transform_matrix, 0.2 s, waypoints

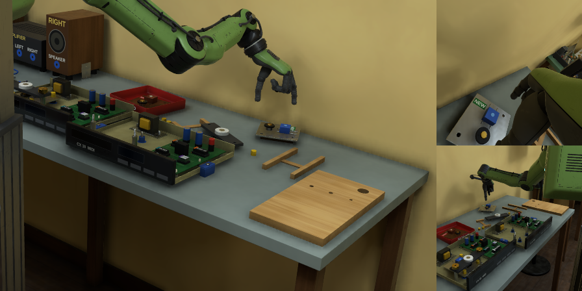R 472 -611 99, -5 -6 -100, 0 -100 6, 58, tips 15 -3 124, 15 96 126, 6 44 74, -10 40 66. Base. Camera -1400 -785 682, 92 16 -37, 20 -98 8
matrix: 0.999 0.000 -0.049 0.472 -0.002 -0.998 -0.061 -0.611 -0.048 0.061 -0.997 0.099; gripper: 0.058; thumb: 0.015 -0.003 0.124; index: 0.015 0.096 0.126; middle: 0.006 0.044 0.074; ring: -0.010 0.040 0.066
base: 0.000 0.000 0.000

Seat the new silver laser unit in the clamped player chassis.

matrix: 0.999 -0.005 -0.041 0.473 -0.007 -0.999 -0.049 -0.616 -0.041 0.049 -0.998 0.078; gripper: 0.059; thumb: 0.015 -0.004 0.124; index: 0.015 0.097 0.126
